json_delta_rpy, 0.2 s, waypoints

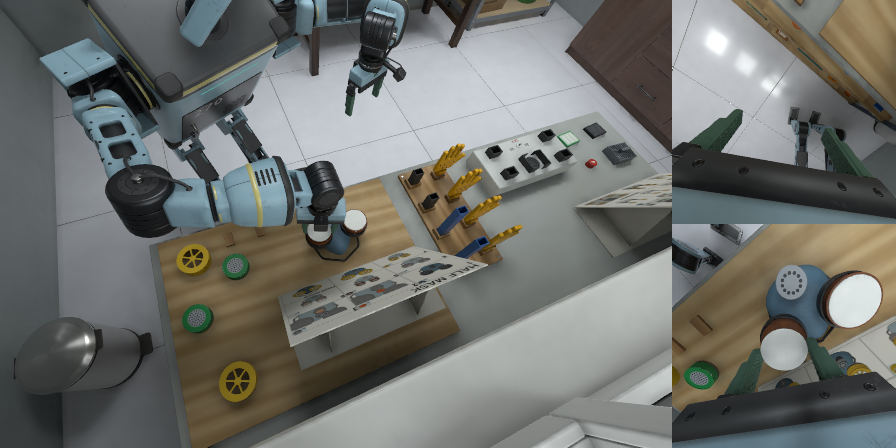R 563 -66 122, 0 0 -100, 71 71 0, 62. L 381 296 192, -1 -1 -100, -1 -100 1, 110. Base. Camera 780 -317 839, -24 36 -90, 72 69 8

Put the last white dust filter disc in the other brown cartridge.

{"right": {"position": {"x": -2.0, "y": 2.4, "z": -11.0}, "rotation": {"roll": 0.1, "pitch": 0.0, "yaw": 0.0}, "grip": 0.47}, "left": {"position": {"x": 0.3, "y": 0.3, "z": -0.2}}, "base": {"forward": 0.1, "left": 0.1, "turn_left": 0.0}}
